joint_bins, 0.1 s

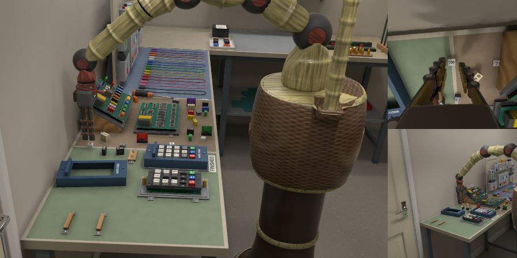R joints -6 60 18 53 0 48 2, 793 85 62, 0 0 -100, 7 -100 0, 27. Torso joints 383. Base. Camera 284 1449 797, 8 -89 -44, -99 -11 5

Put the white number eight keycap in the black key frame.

128 128 128 128 128 128 128 53 128 128 128 128
